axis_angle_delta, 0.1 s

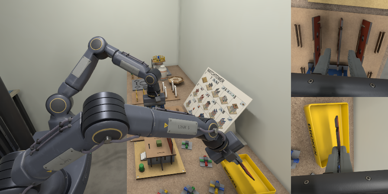R 756 -198 110, 65 -5 -76, 76 -4 65, 3. L 527 168 101, 0 1 -100, -100 7 0, 33. Base. Camera 391 -558 627, 11 87 -49, 98 -16 -7

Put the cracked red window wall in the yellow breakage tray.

right position: 2.7 0.1 -0.4; rotation: 0.07 -1.00 0.00 4.1; gripper: 0.0
left position: 0.0 0.0 0.0; rotation: -0.80 0.55 -0.23 0.1
base: 0.0 0.0 0.0
